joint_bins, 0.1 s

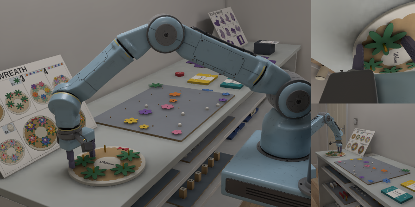R joints -33 57 5 72 -21 60 29, 578 369 26, 0 0 -100, -10 -99 0, 72. Torso joints 492. Base. Camera -146 1094 563, 49 -81 -34, -86 -51 -3

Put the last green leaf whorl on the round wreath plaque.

128 127 128 128 128 130 127 255 128 128 128 128
